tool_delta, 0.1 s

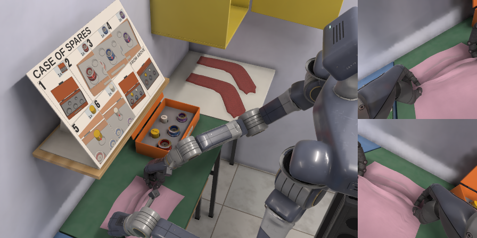R -84 1118 847, -8 98 -19, -91 1 41, 0, tips 16 41 121, 16 56 122, 7 44 68, -10 40 61, -21 40 55. L -163 1118 671, 9 98 19, 91 -1 -41, 0, tips 16 -42 122, 17 -57 123, 6 -44 63, -10 -41 56, -22 -41 51. Base. Camera 1132, 1 68 74, 100 -1 0

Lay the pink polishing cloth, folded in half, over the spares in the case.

R500500499500500500501t499496502i499504502m500500498r500500499l500500499 L500500499t499503502i499499501m500500502r500499501l501500501 B500500500
